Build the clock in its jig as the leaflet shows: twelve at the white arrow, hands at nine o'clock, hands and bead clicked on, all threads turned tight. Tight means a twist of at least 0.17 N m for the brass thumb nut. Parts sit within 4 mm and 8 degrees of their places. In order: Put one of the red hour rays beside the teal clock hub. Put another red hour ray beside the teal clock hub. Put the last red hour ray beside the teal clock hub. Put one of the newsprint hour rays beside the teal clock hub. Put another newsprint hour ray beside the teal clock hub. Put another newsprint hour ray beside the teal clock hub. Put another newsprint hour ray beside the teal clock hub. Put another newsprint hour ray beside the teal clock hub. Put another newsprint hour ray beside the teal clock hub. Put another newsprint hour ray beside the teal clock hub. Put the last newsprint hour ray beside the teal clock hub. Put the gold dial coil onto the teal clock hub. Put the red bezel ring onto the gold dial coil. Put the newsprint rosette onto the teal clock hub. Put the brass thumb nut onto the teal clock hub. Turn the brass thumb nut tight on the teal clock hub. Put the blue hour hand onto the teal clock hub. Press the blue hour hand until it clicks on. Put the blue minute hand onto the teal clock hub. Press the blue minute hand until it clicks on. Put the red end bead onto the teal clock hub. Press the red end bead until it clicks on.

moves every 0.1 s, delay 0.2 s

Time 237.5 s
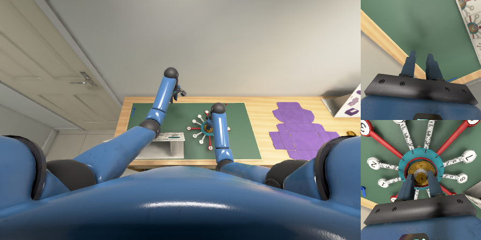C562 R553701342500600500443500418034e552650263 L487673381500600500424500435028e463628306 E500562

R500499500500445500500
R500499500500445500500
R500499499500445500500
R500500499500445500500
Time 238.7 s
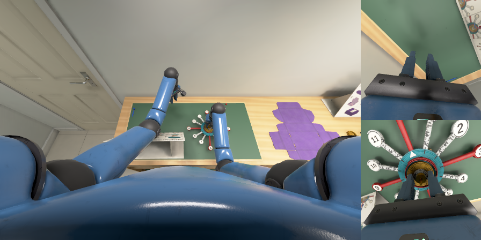C562 R553701343500600500598500479034e552650263 L487673381500600500424500435028e463628306 E500562

hold
R500500500
R500500500500504500500
R500500500500523500500
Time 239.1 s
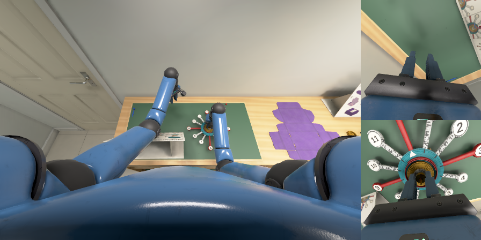C562 R553701342500600500598500479023e552650263 L487673381500600500424500435028e463628306 E500562

R500500500500544500500
R500500500500553500500
R500500500500555500500
R500500500500555500500
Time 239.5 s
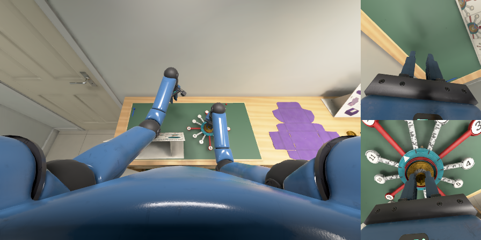C562 R553701342500600500579500438023e552650263 L487673381500600500424500435028e463628306 E500562

R500500500500555500500
R500500500500555500500
R500500500500555500500
R500500500501555500500
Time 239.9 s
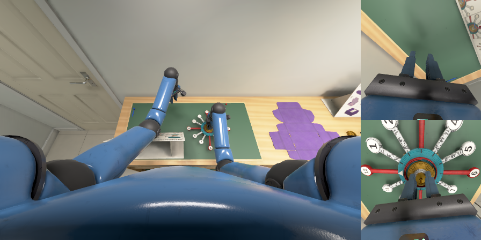C562 R553701342500600500507500400023e552650263 L487673381500600500424500435028e463628306 E500562

R500500500501556500500
R500500501500556500500
R500500501500555500500
R500500500500555500500
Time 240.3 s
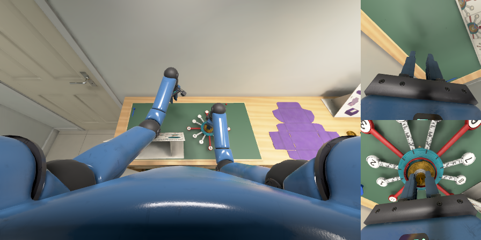C562 R553701342500600500430500428023e552650263 L487673381500600500424500435028e463628306 E500562

R500500500500555500500
R500500500500555500500
R500500500500555500500
R500500500500555500500
